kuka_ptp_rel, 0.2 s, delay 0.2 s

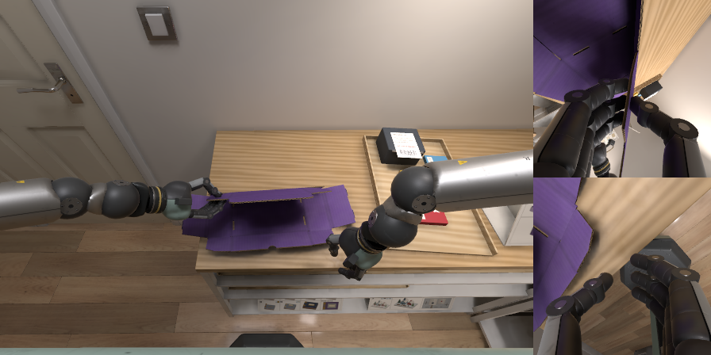R joints 93 50 -124 133 -55 -24 -63, 359 -187 867, 11 13 -99, -66 -73 -17, 20, tips 0 -20 145, 23 19 147, 0 18 147, -23 18 146. L joints 80 67 -116 120 -10 -2 -70, 490 132 926, 37 -70 -61, 83 -6 56, 0, tips 0 16 142, 23 1 144, 0 2 145, -23 2 143. Torso joints 787. Base. Head 0 53. Camera 128 1 1506, 60 0 -80, 0 -100 0

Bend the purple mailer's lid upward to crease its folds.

R: PTP_REL {A1 0.01, A2 -0.01, A3 -0.01, A4 0.17, A5 -0.05, A6 -0.15, A7 0.15}
R: GRIP(20.0)
L: PTP_REL {A1 1.98, A2 -2.91, A3 1.17, A4 -4.91, A5 -4.38, A6 6.12, A7 5.62}
L: SET_thumb({thumb_x 0.0, thumb_y 0.1, thumb_z 1.1})
L: SET_middle({middle_x 0.0, middle_y 1.1, middle_z -0.9})
L: SET_ring({ring_x 0.0, ring_y 1.1, ring_z -0.6})
